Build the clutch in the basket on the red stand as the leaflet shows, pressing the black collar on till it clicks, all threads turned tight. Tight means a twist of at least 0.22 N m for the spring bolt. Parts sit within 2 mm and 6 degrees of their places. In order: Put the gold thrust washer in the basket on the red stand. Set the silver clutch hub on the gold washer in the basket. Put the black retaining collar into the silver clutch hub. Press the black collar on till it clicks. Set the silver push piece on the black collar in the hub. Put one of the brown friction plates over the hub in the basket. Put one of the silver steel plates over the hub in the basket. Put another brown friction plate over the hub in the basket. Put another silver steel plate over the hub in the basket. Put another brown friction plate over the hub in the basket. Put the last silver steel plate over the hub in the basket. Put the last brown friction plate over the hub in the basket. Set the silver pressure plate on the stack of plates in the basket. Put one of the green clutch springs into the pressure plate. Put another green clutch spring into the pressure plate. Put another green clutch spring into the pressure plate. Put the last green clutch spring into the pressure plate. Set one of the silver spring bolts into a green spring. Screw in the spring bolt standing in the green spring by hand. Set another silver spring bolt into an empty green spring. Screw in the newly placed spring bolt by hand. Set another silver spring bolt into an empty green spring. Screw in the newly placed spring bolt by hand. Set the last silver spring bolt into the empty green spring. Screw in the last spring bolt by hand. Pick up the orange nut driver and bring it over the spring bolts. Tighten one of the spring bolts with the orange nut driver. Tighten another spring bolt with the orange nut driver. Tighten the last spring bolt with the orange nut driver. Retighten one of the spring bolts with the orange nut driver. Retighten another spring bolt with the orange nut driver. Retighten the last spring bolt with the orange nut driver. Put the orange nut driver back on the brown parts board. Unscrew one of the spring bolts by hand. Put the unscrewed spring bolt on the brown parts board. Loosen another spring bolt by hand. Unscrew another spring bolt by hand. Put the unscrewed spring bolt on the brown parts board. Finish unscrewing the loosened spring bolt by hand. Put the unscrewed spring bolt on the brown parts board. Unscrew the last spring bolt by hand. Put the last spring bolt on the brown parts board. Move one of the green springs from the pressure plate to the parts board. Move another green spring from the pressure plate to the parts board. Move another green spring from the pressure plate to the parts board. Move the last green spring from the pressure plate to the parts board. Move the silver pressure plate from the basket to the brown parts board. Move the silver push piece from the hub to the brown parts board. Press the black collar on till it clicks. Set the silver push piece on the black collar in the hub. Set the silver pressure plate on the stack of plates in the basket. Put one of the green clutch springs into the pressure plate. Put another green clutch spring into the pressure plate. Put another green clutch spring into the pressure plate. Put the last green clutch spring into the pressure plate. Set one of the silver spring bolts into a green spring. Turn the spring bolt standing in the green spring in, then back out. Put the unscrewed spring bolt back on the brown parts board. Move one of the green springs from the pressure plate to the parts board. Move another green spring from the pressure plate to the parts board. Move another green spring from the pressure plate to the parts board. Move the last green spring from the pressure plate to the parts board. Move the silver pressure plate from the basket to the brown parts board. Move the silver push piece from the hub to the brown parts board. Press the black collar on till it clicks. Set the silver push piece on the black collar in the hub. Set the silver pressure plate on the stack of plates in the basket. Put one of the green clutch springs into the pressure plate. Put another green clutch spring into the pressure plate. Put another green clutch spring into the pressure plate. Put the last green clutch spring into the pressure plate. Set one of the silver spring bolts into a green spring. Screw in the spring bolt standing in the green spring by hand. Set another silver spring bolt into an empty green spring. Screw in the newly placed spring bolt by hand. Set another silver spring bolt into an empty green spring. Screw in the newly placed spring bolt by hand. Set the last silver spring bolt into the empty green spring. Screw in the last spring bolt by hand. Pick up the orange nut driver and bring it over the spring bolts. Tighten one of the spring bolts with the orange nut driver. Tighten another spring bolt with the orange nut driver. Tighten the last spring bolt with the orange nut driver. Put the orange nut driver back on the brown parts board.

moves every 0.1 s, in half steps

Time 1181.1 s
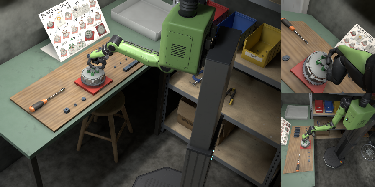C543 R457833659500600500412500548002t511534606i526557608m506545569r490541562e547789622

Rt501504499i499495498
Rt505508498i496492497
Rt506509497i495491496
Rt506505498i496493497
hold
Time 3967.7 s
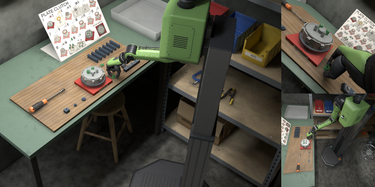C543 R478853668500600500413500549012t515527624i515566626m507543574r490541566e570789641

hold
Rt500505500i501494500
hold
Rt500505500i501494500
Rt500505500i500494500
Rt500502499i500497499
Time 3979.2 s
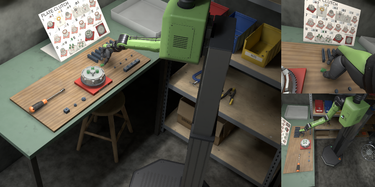C543 R462848695469594485458500591016t515525625i516569626m506544574r490541566e556785656

R498508496496502508500
R498510498496504508500
R496510498496504508500
R498516498496502506500
R500520500498500504500
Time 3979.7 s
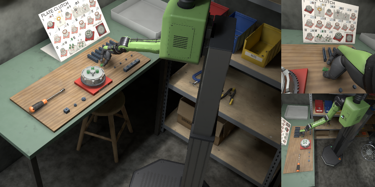C543 R461851694462591483460500592016t515525625i516569626m506544574r490541566e556786655

R500518500
R500512500500500502500
R500508500
hold
hold
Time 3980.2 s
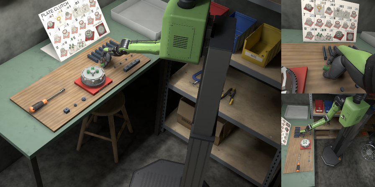C543 R461854695461590483460500592016t515526625i516569626m506544574r490541566e555786654

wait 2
R502502500
R502500498
Rt500499500
Rt500498500
R500500500500500502500t500504500i500495500
Rt500505500i500494500
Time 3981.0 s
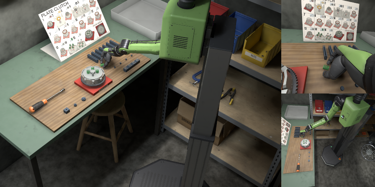C543 R462854694460590483460500592015t515526625i516568626m506544574r490541566e556786654

Ri500493500
Rt499505500i500493500
Rt499505500i500493500
Rt499505500i500493500
Rt500503499i501495499
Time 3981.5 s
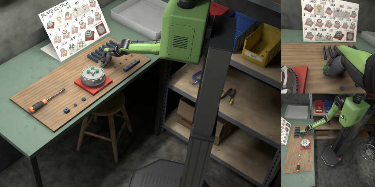C543 R462854694460590483460500592005t515532625i515559627m506544574r490541566e556786654

Rt500505498i501493497m500500498r500500498
Ri501494497m500500497r500500497
Ri501495498m500500497
Rt500505499i501496499m500500497r500500497
Rm500500497r500501498
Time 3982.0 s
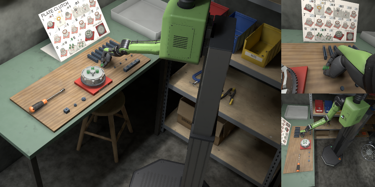C543 R462854694460590483460500592005t515531625i516558626m506544571r490541562e556786654

hold
hold
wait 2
Rt500502499i500498499
Rt501500500i500499500
Rt500498500i500502500
